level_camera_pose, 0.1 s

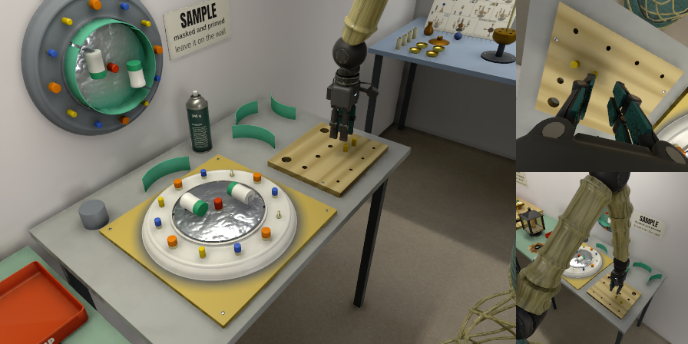R 225 613 1029, 0 100 -1, -51 -1 -86, 33. Base. Camera 691, -2 59 81, 100 3 0
R556653507500600499449499414033 B500500500

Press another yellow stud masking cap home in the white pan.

R560659509501600499448500414032
